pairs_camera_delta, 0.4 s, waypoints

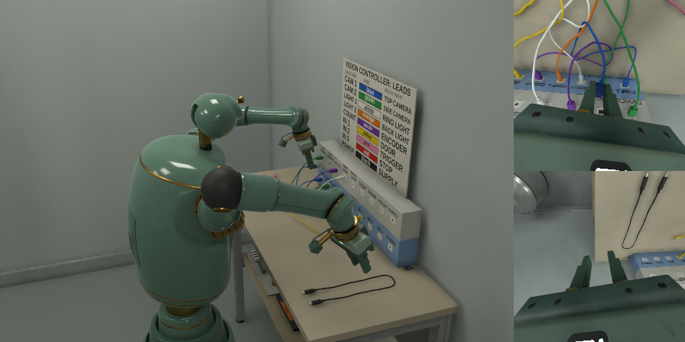R 263 235 1305, 39 73 56, -51 -33 79, 31. L 213 -24 2038, 30 87 40, -11 -39 91, 15. Base. Camera 1766, -3 -91 -40

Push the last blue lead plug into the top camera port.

R: position x=+0 y=+0 z=+0 rotation rx=+0.0 ry=-0.4 rz=-0.3 | L: position x=+36 y=-5 z=+19 rotation rx=-0.2 ry=-9.6 rz=-4.4 grip=-15 | base forward=+0 left=+0 turn_left=+0.0
